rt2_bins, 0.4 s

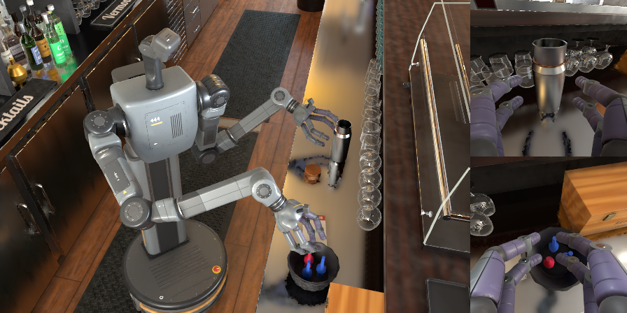R 800 252 148, 59 39 -71, 55 -83 -1, 27, tips 22 -24 175, 22 23 175, -22 23 175, -22 -23 175. L 367 685 116, 85 40 -34, 42 -91 -1, 96, tips 22 58 176, 22 -58 176, -22 -60 176, -22 58 176. Camera 1392 -380 1324, -63 36 -68, 52 86 -2

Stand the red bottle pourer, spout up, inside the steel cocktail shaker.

0 128 128 106 128 128 129 201 128 128 128 128 128 128 128 128 128 128 128 128 159 142 104 128 127 128 124 128 121 127 128 141 127 128 140 127 128 115 127
